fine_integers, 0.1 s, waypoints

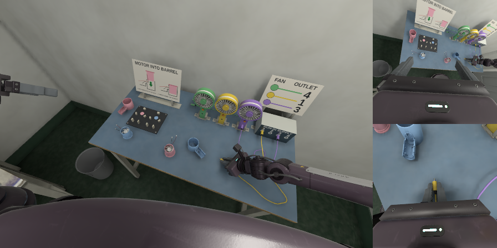R 428 -130 16, 37 48 -80, 79 -61 0, 10. L 380 469 435, 56 -39 -73, -22 -92 32, 110. Base. Camera 124 12 741, 56 9 -82, 15 -99 0
42779,-13018,1560,-24601,-12019,-8272,1016,37967,46917,43522,26110,-1515,8795,11000,0,0,0

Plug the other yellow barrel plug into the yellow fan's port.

42788,-12968,2197,-24646,-12047,-8165,0,37983,46906,43532,26113,-1520,8807,11000,49,-14,5
